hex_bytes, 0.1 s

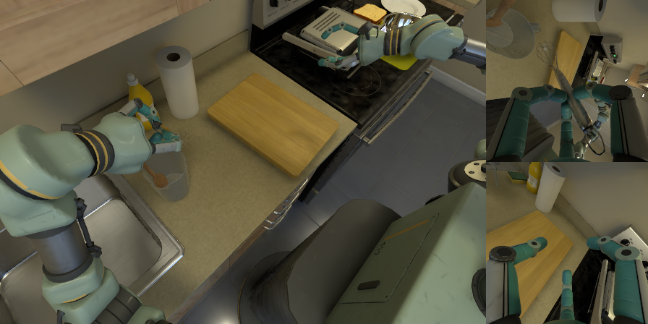R 267 448 637, -80 48 37, 39 -5 92, 70, tips 0 -43 146, 37 22 146, -37 22 146. L -134 388 287, 33 63 70, -33 -61 71, 12, tips 0 18 132, 8 -5 131, -12 -8 132. Camera 740, 4 86 50, 100 -5 0

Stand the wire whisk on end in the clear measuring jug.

8008008008008008008298008008008008008008008008008418037CE8058037E5FF380080080080C7FB805800800800
